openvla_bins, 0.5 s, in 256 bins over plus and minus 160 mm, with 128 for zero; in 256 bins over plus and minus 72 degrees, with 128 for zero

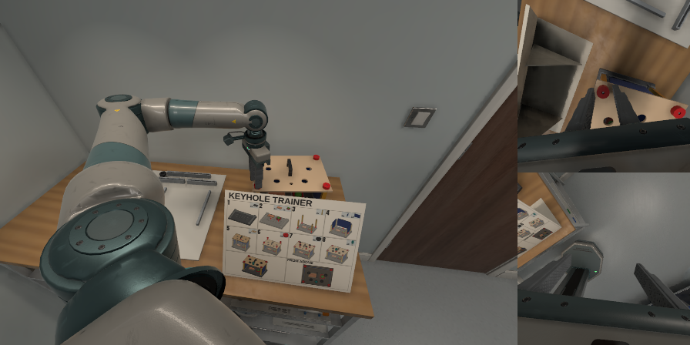R 462 148 158, 0 75 66, 68 49 -55, 128. L -10 32 747, 0 75 66, -41 -60 69, 36. Base. Head 47 41. Camera 719, 0 -75 -66

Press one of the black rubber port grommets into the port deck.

128 128 128 128 128 128 255 49 148 128 128 104 108 92 128 128 128 128 128
